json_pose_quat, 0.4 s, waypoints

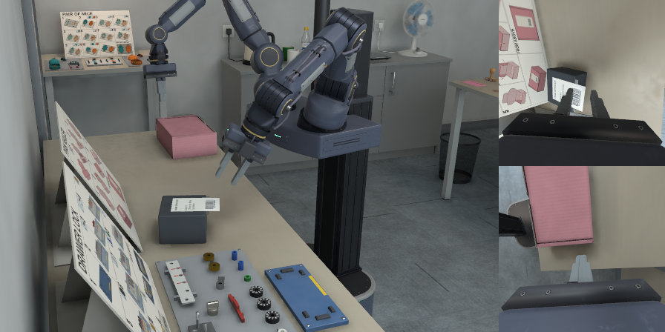R 443 -296 142, 3 20 -98, 99 -17 0, 0. L 592 456 131, 42 -25 -87, -78 39 -48, 33. Base. Camera 1228 1613 659, -48 -80 -35, -86 51 1
{"right": {"position": [0.443, -0.296, 0.142], "rotation": [0.067, -0.762, -0.640, -0.078], "gripper": 0.000}, "left": {"position": [0.592, 0.456, 0.131], "rotation": [0.116, -0.505, 0.826, -0.222], "gripper": 0.033}, "base": [0.000, 0.000, 0.000]}

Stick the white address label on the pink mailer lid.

{"left": {"position": [0.610, 0.494, 0.101], "rotation": [0.132, -0.501, 0.826, -0.222]}}
